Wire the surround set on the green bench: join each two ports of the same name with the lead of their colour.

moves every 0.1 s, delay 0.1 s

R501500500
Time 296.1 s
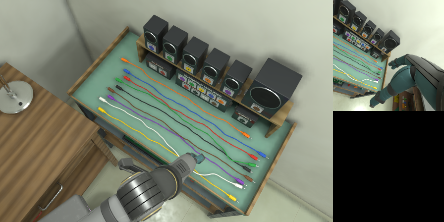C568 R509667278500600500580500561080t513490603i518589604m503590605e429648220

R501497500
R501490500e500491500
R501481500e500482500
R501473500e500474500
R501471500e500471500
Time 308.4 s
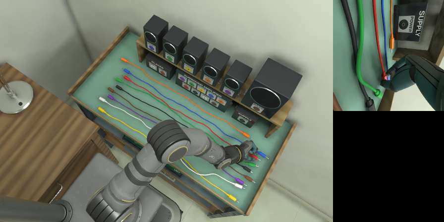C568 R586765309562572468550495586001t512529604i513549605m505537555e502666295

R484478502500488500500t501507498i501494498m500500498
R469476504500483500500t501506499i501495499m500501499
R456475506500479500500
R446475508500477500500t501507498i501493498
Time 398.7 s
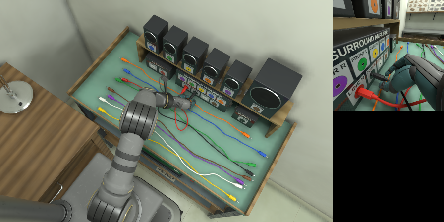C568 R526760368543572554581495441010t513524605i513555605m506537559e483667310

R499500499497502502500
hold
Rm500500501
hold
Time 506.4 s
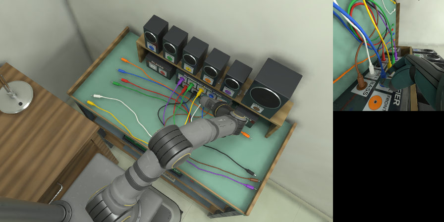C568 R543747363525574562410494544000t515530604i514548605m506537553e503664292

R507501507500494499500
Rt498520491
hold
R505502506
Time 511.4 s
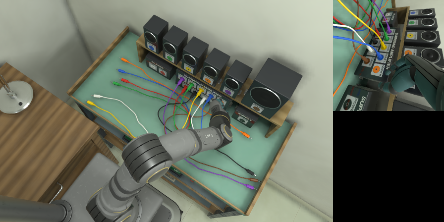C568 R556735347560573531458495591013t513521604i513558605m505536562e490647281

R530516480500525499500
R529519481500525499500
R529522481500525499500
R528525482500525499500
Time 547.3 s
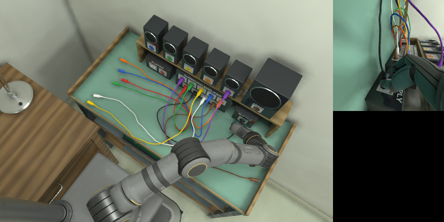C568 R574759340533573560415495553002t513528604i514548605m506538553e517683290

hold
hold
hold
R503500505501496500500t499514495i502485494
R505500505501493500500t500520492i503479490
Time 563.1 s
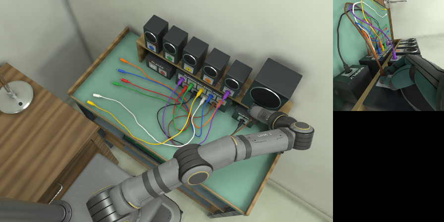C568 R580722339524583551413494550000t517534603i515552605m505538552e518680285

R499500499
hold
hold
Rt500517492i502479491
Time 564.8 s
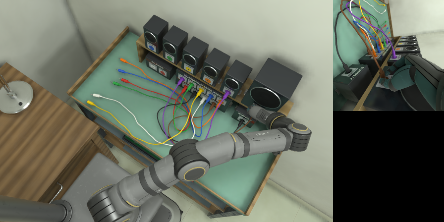C568 R579722339527582550417494555004t516530604i514555606m505538552e514674286

R482476479498510507500t498494501i499501500m500499507
R474474477497510511500i499500500m500499506
R464478487496511514500t498498500m500500504
R453485504496512517500t499499500
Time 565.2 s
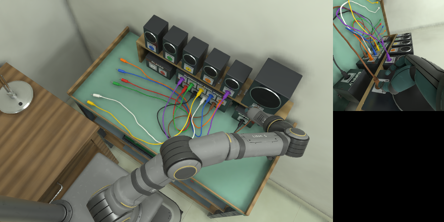C568 R575715333527585546423491563012t514522604i513558605m506536559e508663285

R445493520496513518500m500500502
R440499531496513518500
R438502537496513518500
R438504539496513518500
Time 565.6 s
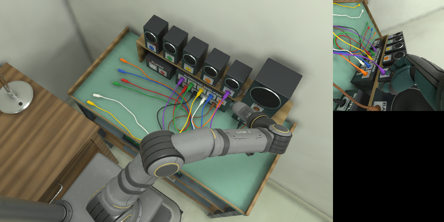C568 R558712337517591539436480574013t513521604i513558605m506536562e496653285

R438504540496513518500
R438504540496513519500
R438504540496513519500
R438504540496513518500
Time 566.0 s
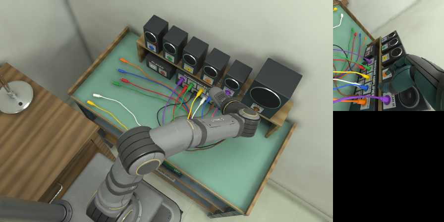C568 R538713349504594533452473583013t513521604i513558605m506536562e485647285

R438504539496513518500
R438504539496513518500
R439504539496513518500
R439504539496513518500
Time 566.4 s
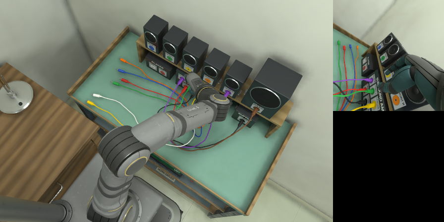C568 R518715362490595530471469590013t513521604i513558605m506536562e478643284

R439504539496513518500
R439505539496513518500
R439505540496513518500
R439506540496514518500
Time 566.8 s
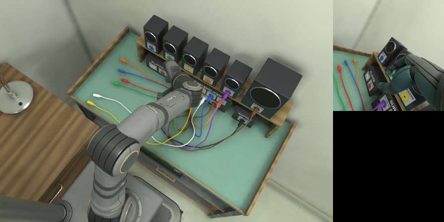C568 R498716374475593528490469595013t513521604i513558605m506536562e473643285

R440509540496514518500
R442514541496514519500
R446521542496515519500
R450529543496515520500
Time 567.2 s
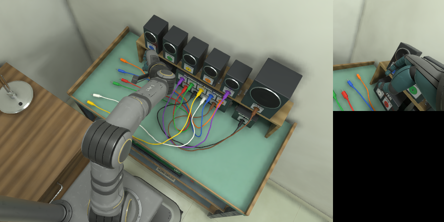C568 R479719387461588528510474596013t513521604i513558605m506536562e469644289

R457538543496515520500
R465546543496515519500
R472552542496515519500e492541545
R478557541496514518500e492547545
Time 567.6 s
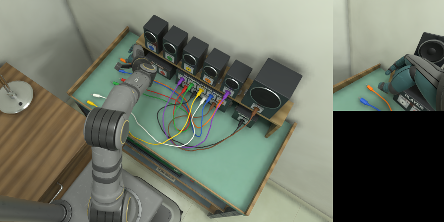C568 R463729401448579532531483594013t513521604i513558605m506536562e467652301

R482559538497514518500
R485559534497513517500
R490555525497512514500
R495549515498510512500
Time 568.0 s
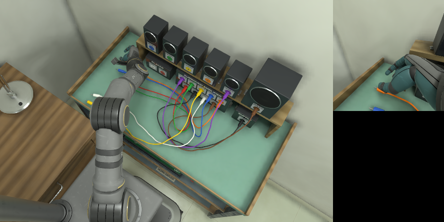C568 R456747414438569537547495588013t513521604i513558605m506536562e465667314

R498540507499507508500
R500530502
R501518501
R502509500
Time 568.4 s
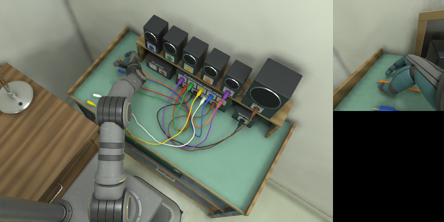C568 R454761418434563541554502584013t513521604i513558605m506536562e464678320

hold
hold
R501500499
hold
hold
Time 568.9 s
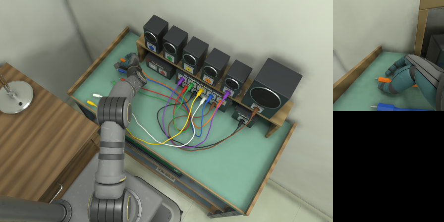C568 R454764418434563541555502584013t513521604i513558605m506536562e464680321

R501501499t500505500i500496500
R501504499
R501505499i500496500
Rt500504500i500495500
R501502499t500504500
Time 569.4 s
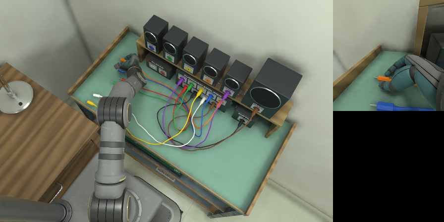C568 R454764418434563541555502584008t513525604i513555605m506536562e464681321

Ri500495500
Rt499504500i500495500
Rt499500500
Rt500505498i501495498m500500499
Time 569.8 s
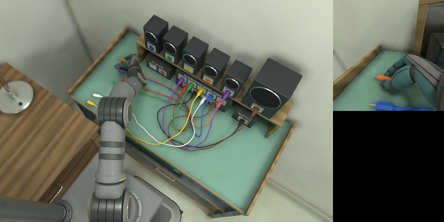C568 R454765418434563542555502584003t513528605i513551606m506536563e464681321

Rt501510496i502490496m500500498
Rt501514495i502487495m500500497
hold
Rm500500497
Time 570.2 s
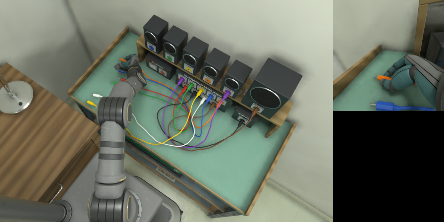C568 R454765418434563542555502584001t514529604i514549605m506536560e464681321

R501498499500501500500m500500497
R501493498500503500500
R502485492501507500500
R504476483503511500500t501509497i501492497m500500497e476472488
R508470470504516500500t501505499i501496499e467463481
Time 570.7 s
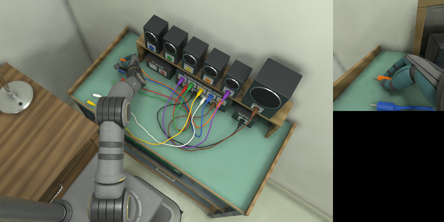C568 R454763418436563543557502582001t513529604i513549605m506536557e463679320

R513466457506520500500t501506498i501495498
R518463447506524499500t501508498i501493498m500501498
R521462441506526498500t501509497i501491497
R522462439506527497500t501511497i501490497
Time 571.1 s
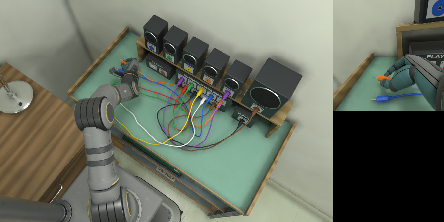C568 R457754407445560558572498570002t513529604i513550605m506537555e452667313

R521462438505527497500t501512496i502489496m500501499
R521462437504527497500t501513495i502488495
R521462437503527497500
R522463438502527497500t502512496
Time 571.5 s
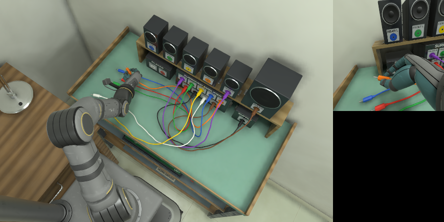C568 R464741388466557575588492546001t513530604i513549605m506538553e444653299

R522463440501527497500
R526466445499527498500
R531470451498527498500
R538474459497527499500
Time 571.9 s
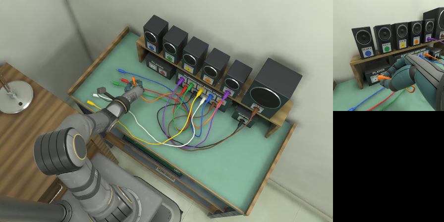C568 R472729370491556582597488519002t513529604i513549605m506538553e446643282

R544478466497527500500
R551481474496527501500
R558485482496527501500
R563488489496527502500
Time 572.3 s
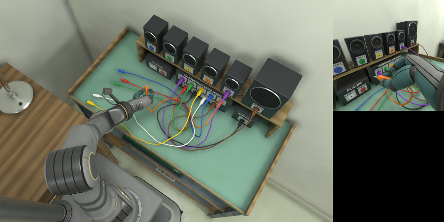C568 R485721358515559580599488490002t513529604i513549605m506538553e455638273

R567490494496527503500t501511497i502490497e495504515
R570492497497527504500t501507498i501494498
R570492499497526505500t501505499i501496499
R567495502498523505500t501506498i501494498
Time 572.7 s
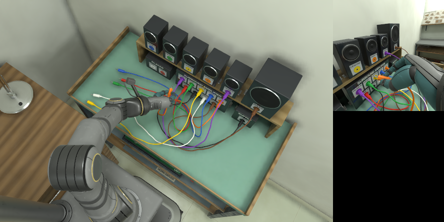C568 R503719355533562571593489466002t513529604i513549605m506538553e455639276

R560500507498520505500t501508497i501492497
R549508512499514504500t501510497i501491497
R536515518499509503500t501511496i501489496
R525517519499504503500t501512496i502488496
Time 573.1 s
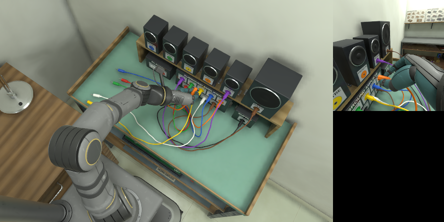C568 R526718356547567558581493442002t514529604i513550605m506538553e453643287

R517514518t501513496
R511509513500500502500
Rt500508497i501492497
Rt500505499i500495499
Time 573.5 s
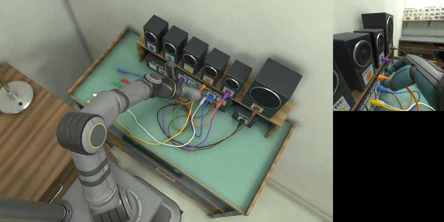C568 R533723361547568556579495439001t514530604i513550605m506538553e454649296

Rm500499501
hold
Ri501494498
hold
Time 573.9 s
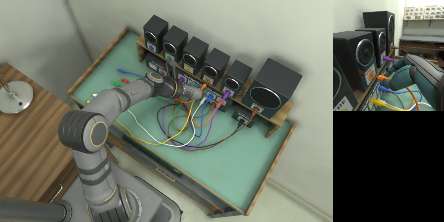C568 R533723362547569556579495439002t513529605i513550606m506537554e454649297

R502499501
R502499502
R503500504
R504500505
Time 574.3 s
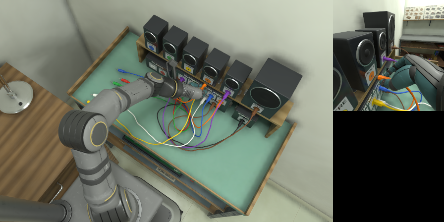C568 R534723363547569556579495440002t513529605i513550605m506537554e454649297

R504500505
R504500504
R503500503
hold
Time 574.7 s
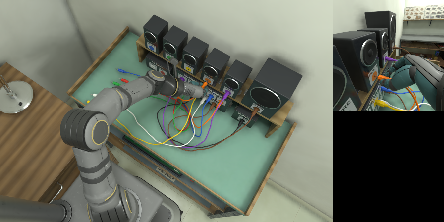C568 R534723364547569556579495439002t513529605i513550605m506537554e455650299

hold
hold
R502500501
R503500501
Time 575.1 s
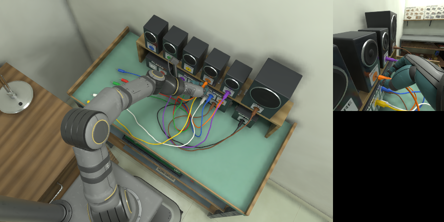C568 R535723365547569556579495439002t513529605i513550605m506537554e455650299

R504500502
R504500504t501507498i501494498
R505500505t501509497i501492497
R505500506t502510497i501491497m500501499
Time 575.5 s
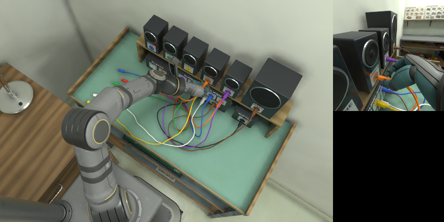C568 R535723365547569556579495440002t512529605i513550605m506537554e455651299

Rt503511496i502490496
Rt503512496i502488496
hold
Rt504512496
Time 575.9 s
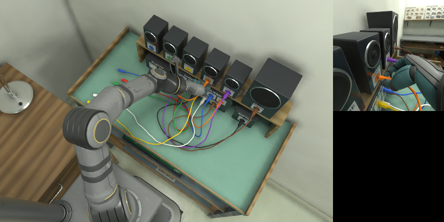C568 R536723366547569556579495439001t512530604i513550605m506538553e456651300

hold
hold
R502502505500503500500t505518492i504481492
R502503507500508500500t505523489i504477489
R502504509500512500500i505476489
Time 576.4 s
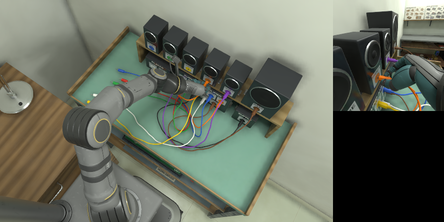C568 R536723366547569556579495439001t512531604i513550605m506538553e456651300

R503504510500514500500
R503503510500513500500t506522490
R503502511500511500500i505475488
R504501511500509501500
